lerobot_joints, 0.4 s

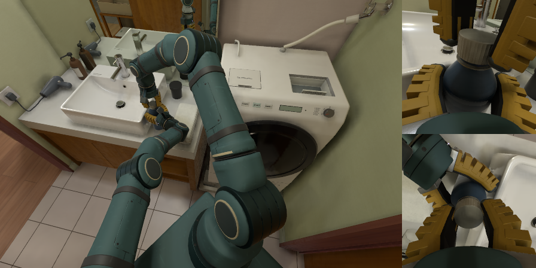R joints 18 55 10 72 -34 54 42, 656 -307 782, 0 1 -100, 56 83 0, 31. L joints -37 111 14 37 38 -66 130, 660 -307 725, 99 0 -10, 0 -100 1, 57. Torso joints 17. Camera 62 -50 1403, 41 -40 -82, -69 -72 0
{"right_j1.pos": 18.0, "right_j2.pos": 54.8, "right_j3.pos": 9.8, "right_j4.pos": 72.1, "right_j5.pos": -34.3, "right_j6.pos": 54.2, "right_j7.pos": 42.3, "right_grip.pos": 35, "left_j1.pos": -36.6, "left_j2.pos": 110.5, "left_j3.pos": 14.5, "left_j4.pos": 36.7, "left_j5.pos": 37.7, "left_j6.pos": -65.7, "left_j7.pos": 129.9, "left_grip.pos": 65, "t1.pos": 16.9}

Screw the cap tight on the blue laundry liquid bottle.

{"right_j1.pos": 12.5, "right_j2.pos": 54.6, "right_j3.pos": 0.1, "right_j4.pos": 72.3, "right_j5.pos": -25.5, "right_j6.pos": 51.7, "right_j7.pos": 86.5, "right_grip.pos": 25, "left_j1.pos": -36.5, "left_j2.pos": 110.4, "left_j3.pos": 14.5, "left_j4.pos": 36.8, "left_j5.pos": 37.7, "left_j6.pos": -65.6, "left_j7.pos": 129.8, "left_grip.pos": 45, "t1.pos": 16.9}
